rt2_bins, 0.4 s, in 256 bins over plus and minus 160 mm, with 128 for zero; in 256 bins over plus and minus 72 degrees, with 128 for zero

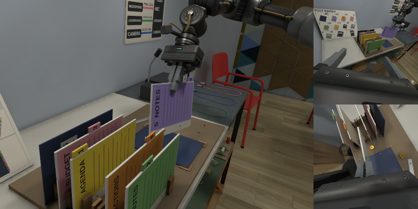R 503 -183 221, 14 55 -83, 87 -47 -16, 4. L 357 377 308, 62 -70 -37, -77 -64 -7, 110. Base. Camera 448 435 419, 14 -91 -38, -98 -19 9

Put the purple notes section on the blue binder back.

0 122 97 124 146 139 109 254 128 128 128 128 128 128 0 128 128 128
